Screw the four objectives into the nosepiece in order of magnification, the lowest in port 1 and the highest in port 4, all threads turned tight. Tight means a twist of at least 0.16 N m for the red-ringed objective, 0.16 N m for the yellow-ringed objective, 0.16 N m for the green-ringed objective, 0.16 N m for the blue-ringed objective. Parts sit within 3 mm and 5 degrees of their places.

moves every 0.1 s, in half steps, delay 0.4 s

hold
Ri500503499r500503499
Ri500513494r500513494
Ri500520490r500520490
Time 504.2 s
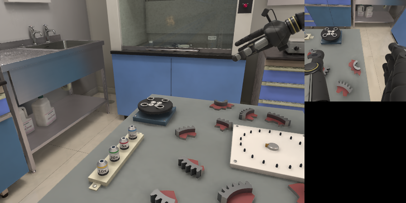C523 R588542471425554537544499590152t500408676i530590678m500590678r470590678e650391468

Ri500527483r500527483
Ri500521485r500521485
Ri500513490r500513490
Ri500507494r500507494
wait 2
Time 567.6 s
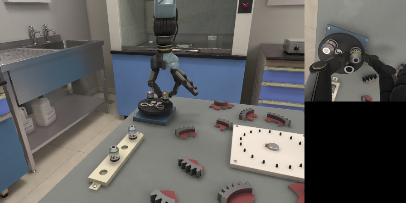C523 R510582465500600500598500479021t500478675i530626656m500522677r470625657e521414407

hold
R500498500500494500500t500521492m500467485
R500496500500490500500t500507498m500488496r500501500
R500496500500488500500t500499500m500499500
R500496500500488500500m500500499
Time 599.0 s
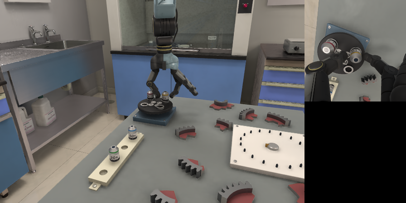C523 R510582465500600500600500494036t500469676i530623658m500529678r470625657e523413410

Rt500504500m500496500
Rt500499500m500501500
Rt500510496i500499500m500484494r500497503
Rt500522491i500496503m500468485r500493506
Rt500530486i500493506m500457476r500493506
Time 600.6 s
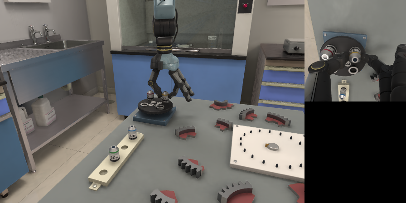C523 R510582464500600500594500466022t500476675i530607671m500521677r470604672e521415406

R503488501t500499500m500500501r500503498
R501474502500498500500i500504498m500501500
R499456498500490500500
R492434486500478500500t500500499m500500499
R484422474500462500500t500497500i500506496m500504500r500506497
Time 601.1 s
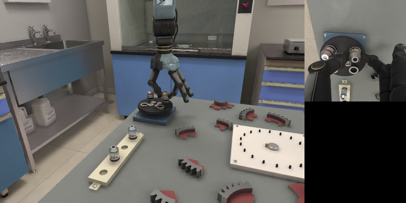C523 R510582464500600499594500465023t500475675i530602674m500521677r470599675e521414406

R472434449500434500500t500494501i500511492m500507501r500513493
R461458425500410500500m500507501r500515490
R455480410499396498500t500496501i500509493r500515489
R452488407499394498500i500509492r500512491
R452496407497396499500i500508493r500508494
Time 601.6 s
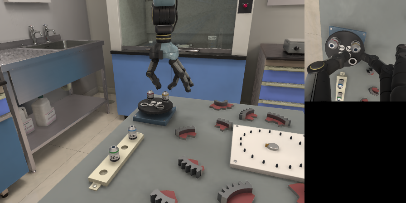C523 R508567461500600500599500485029t500473675i530609670m500525677r470604672e525400400

R452498409497396499500t500499500r500504497
R452500409497396499500
R452500407497396499500
R453500406497398499500
R454500408500398500500
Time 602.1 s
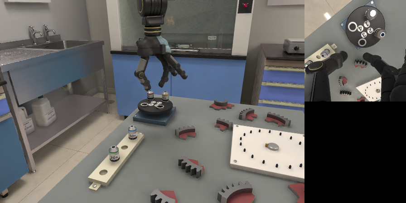C523 R497563438500600500572500570038t500468676i530623658m500530678r470624658e527392393

R454500408498396501500
R453502406498396501500
R455506410497396499500
R456510412499398498500
R458516418500398500500
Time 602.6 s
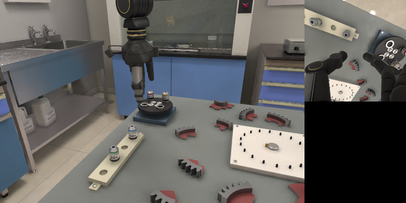C523 R485563414500600501486499599039t500468676i530624657m500530678r470624657e526390386

R459524421498398501500
R467536431498400501500
R472546444498408501500
R484554463500426500500
R490554480500446500500
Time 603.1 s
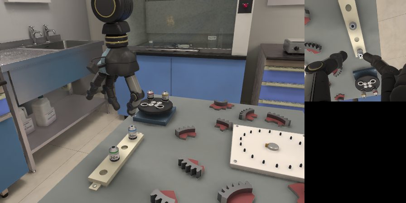C523 R474565392500600501412500548039t500468676i530624657m500530678r470625657e523394381

R498540494498466501500
R500524500498482501500
R501510502
R502504499
hold
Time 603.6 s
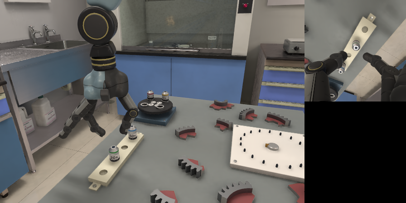C523 R469576381500600501401500485039t500468676i530624657m500530678r470625657e518403382

R501500502500500500500
hold
R500510500
R498524501
R498540501
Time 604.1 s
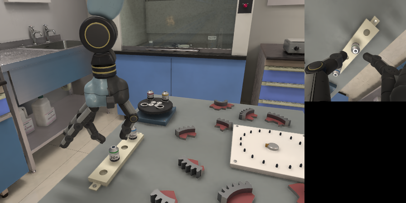C523 R469580381500600500403500477039t500468676i530624657m500530678r470625657e517406384

R497546503
R499542503
R498532501
R500522500
R502516499
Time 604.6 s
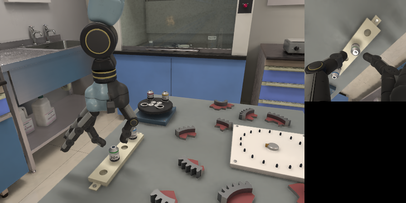C523 R469584381500600500403500477039t500468676i530624657m500530678r470625657e516410384

R502510499
hold
hold
hold
hold
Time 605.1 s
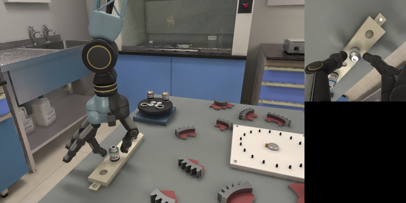C523 R468593381500600500403500477039t500468676i530624657m500530678r470625657e513417384

Rt500502500m500498500
Rt500505500m500495500
Rt500509500m500491500
Rt500510500m500494500
Rt500508498i500498502m500489497r500499501
Rt500517493i500493506m500473488r500496504
Rt500526488m500458478r500492506
Rt500527487i500492506m500457477r500491507
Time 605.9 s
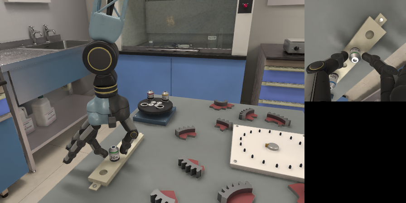C523 R468593381500600500403500477027t500473676i530624657m500524678r470625657e513417384

R501498502t500528487i500492506m500455476r500492506
R501490502i500492506r500492506
R501476502i500492505r500492505
R501454502i500492505r500492505
R501434504500498500500i500492505m500456476r500492505
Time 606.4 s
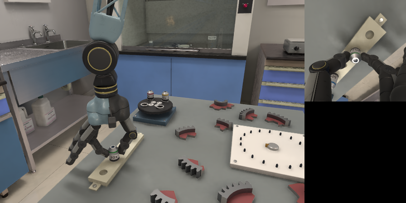C523 R468593381500600500403500477021t500477675i530616664m500522677r470616664e513417384

R503408514500490500500i500492505r500492505
R512394525500476500500
R522404547499450498500
R533428564499426498500
R539458575499414498500
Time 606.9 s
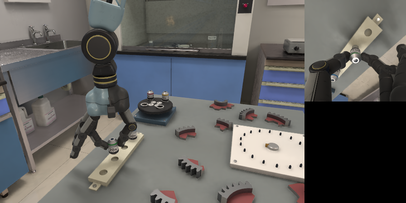C523 R468582382500600500403500475021t500477675i530604672m500522677r470604672e518406385

R542478576499412498500
R541490574499412498500
R539496573499412498500
R541498572499412498500
R541500572498412501500
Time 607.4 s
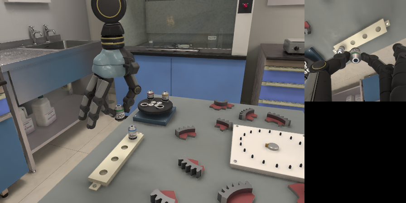C523 R476563396500600500431500428021t500477675i530599675m500522677r470599675e531392405

R541498572498412501500
R541500572500412500500
R540500570500414500500
R538500567500416500500
R537500567500418500500
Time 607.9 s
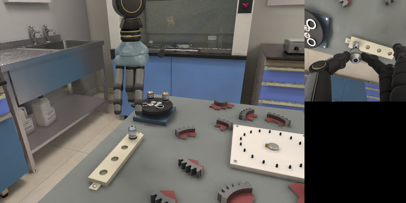C523 R485562414500600500495500400021t500477675i530599675m500522677r470599675e541393424

R536500566500418500500
R535502564498420501500
R534502562498420501500
R532506556500426500500
R527510548500434500500
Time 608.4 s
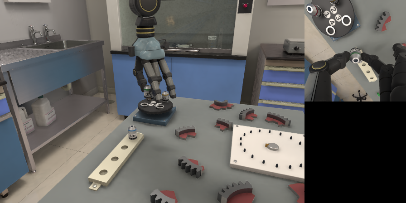C523 R496562434500600500571500430021t500477675i530599675m500522677r470599675e561398449

R519512533500448500500
R510514520501464502500
R504512509501480502500
hold
hold
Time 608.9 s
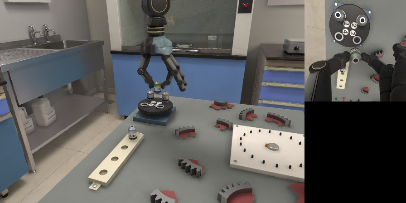C523 R503564448500600500599500488021t500477675i530599675m500522677r470599675e575404462

hold
Rt500527488i500508495r500509494
Ri500515490r500516490
Ri500517489r500517489
Ri500516488r500516488
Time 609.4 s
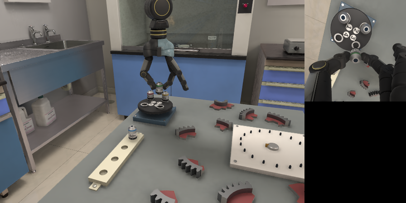C523 R504566450500600500600500501021t500477675i530599675m500522677r470599675e576406463

Ri500514489r500512490
Rr500509492
hold
hold
hold
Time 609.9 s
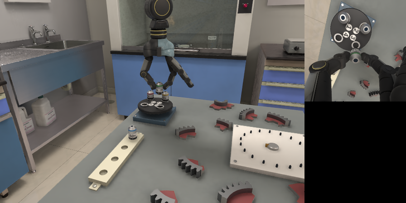C523 R504566450500600500600500501021t500477675i530621660m500522677r470622660e576406463

R502510499
R502524499
R501540497
R501548497e483538506
R501546497
R502538499
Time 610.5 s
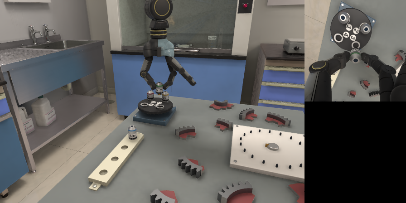C523 R505567450500600500600500500021t500477675i530626656m500522677r470626655e575407463

R500524500
R502516499
R502512499
R502510499
R500506500
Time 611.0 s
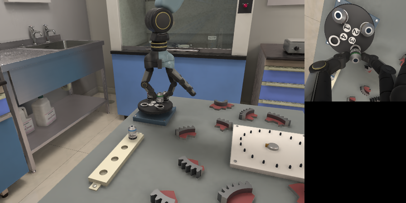C523 R505577450500600500600500500021t500477675i530626656m500522677r470626655e572414464

hold
hold
R502504499500522500500
R502504499500546500500
R500504500500570500500
